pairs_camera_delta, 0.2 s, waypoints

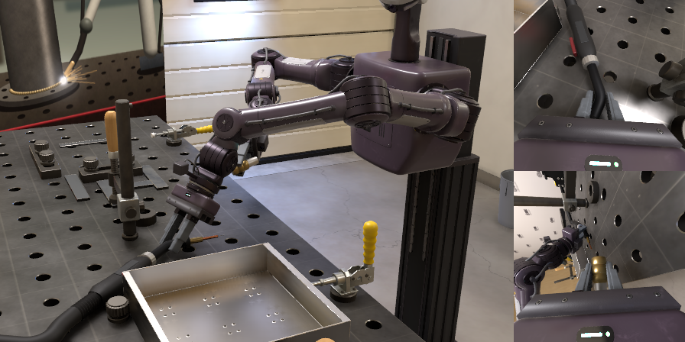R -43 -10 1622, -27 70 -66, 10 70 71, 24. L -181 153 1377, -48 87 -15, -68 -26 68, 25. Camera 647, 1 -94 -35

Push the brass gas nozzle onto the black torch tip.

R: position x=+1 y=+0 z=+0 rotation rx=+0.0 ry=+0.0 rz=+0.1 grip=-24 | L: position x=+20 y=-3 z=+9 rotation rx=-0.1 ry=-1.3 rz=-0.8 grip=-25
